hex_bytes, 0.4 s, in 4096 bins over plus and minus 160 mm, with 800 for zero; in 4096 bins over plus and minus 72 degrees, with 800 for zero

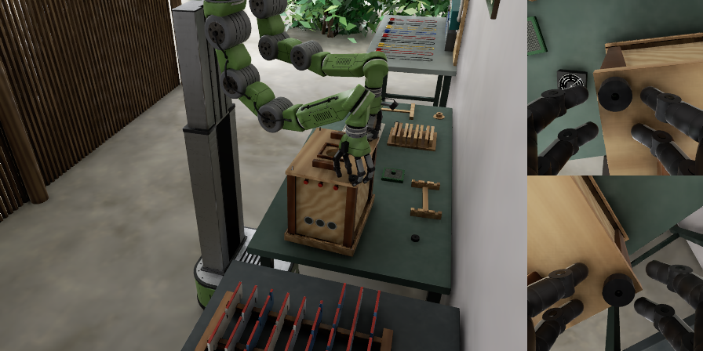R 246 778 1204, 0 100 0, 59 0 -81, 48, tips 18 -30 147, 18 34 147, -18 25 147, -18 -38 147. L 349 777 1487, 0 100 0, -51 0 -86, 43, tips 19 29 146, 18 -31 146, -18 -23 146, -18 23 146. Base. Camera 1085, -2 54 84, 100 4 0

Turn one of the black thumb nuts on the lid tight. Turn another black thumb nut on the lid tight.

80180A806800800800B6680082F8008007B47FE80081480F80086480480A803801800800800B3F7F97F28048008287FE800800800800800800800800800
